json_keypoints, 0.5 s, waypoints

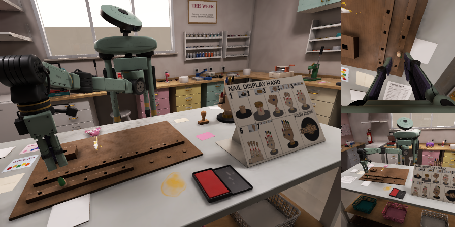R 803 -315 121, -4 0 -100, 95 31 -4, 30. Base. Camera 1282 -126 378, -89 31 -34, 34 94 -6
{"arm": {"points": [807.8, -315.7, 240.6, 779.4, -323.0, 121.5, 826.9, -307.3, 119.8]}, "base": [0.0, 0.0, 0.000]}

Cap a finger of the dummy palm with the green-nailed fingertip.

{"arm": {"points": [810.5, -317.5, 174.1, 782.6, -325.8, 55.1, 830.1, -310.1, 53.4]}}
